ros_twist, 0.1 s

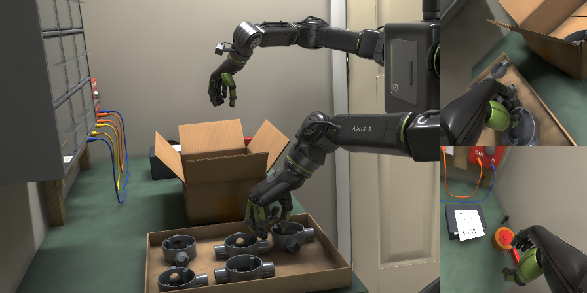R 520 -355 196, -1 1 -100, 70 -71 -1, 50, tips 15 14 124, 21 79 125, 4 79 125, -12 80 122, -28 82 109. L 462 262 31, 0 0 -100, -100 1 0, 15, tips 15 -31 124, 24 -60 125, 6 -63 125, -10 -40 66, -21 -40 59. Base. Camera 559 1201 450, -1 -97 -24, -100 3 -8

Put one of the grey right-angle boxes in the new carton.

right_twist: {linear: {x: 0.000, y: 0.000, z: 0.000}, angular: {x: 0.00, y: 0.00, z: 0.00}}
right_gripper: {position: 0.050}
right_thumb: {thumb_x: 0.000, thumb_y: 0.000, thumb_z: 0.000}
right_index: {index_x: 0.000, index_y: 0.000, index_z: 0.000}
right_middle: {middle_x: 0.000, middle_y: 0.000, middle_z: 0.000}
right_ring: {ring_x: 0.000, ring_y: 0.000, ring_z: 0.000}
right_little: {little_x: 0.000, little_y: 0.000, little_z: 0.000}
left_twist: {linear: {x: 0.000, y: 0.000, z: 0.000}, angular: {x: 0.00, y: 0.00, z: 0.00}}
left_gripper: {position: 0.008}
left_thumb: {thumb_x: 0.001, thumb_y: -0.012, thumb_z: 0.000}
left_index: {index_x: 0.000, index_y: 0.015, index_z: 0.000}
left_middle: {middle_x: 0.000, middle_y: 0.012, middle_z: 0.000}
left_ring: {ring_x: 0.000, ring_y: 0.000, ring_z: 0.000}
left_little: {little_x: 0.000, little_y: 0.000, little_z: 0.000}
cmd_vel: {linear: {x: 0.000, y: 0.000}, angular: {z: 0.00}}
